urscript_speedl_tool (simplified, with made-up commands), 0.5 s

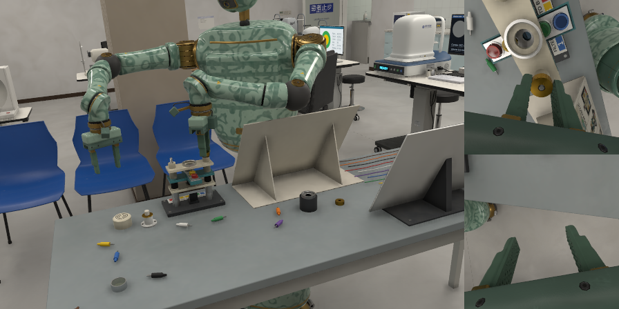R -432 458 1224, 0 100 -1, -76 -1 -65, 60. L -114 423 1218, 0 100 1, 27 -1 96, 25. Base. Camera 603, -2 34 94, 100 7 0

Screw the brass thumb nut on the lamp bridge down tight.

right: speedl(in_tool([0.000, 0.000, 0.000, 0.00, 0.00, 0.00]), a=5)
right: rq_move(117)
left: speedl(in_tool([0.000, 0.001, 0.000, 0.00, 0.00, -0.26]), a=5)
left: rq_move(173)
set_base([0.000, 0.000, 0.000])
